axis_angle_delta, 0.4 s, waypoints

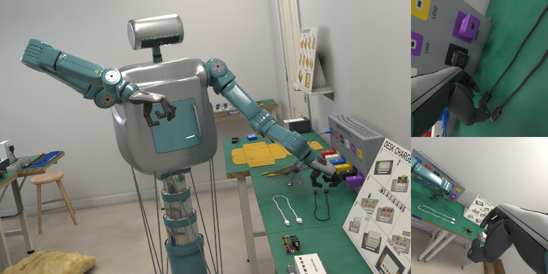R 424 -150 1171, 18 19 -97, 68 68 26, 18, tips 17 24 106, 17 70 108, 7 44 74. L 497 410 819, -35 18 -92, -60 -79 7, 11, tips 17 -28 107, 18 -65 107, 6 -43 74. Base. Camera 1900 -671 1424, -90 40 -20, 43 89 -15

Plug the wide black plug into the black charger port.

right position: 0.0 0.0 0.0; gripper: 1.9; thumb: 0.0 0.0 0.0; index: 0.0 0.0 0.0; middle: 0.0 0.0 0.0
left position: -0.1 0.0 -1.7; rotation: -0.54 -0.84 0.02 1.8; gripper: 1.2; thumb: 0.1 0.1 0.0; index: 0.0 0.0 0.0; middle: 0.0 0.0 0.0
base: 0.0 0.0 0.0
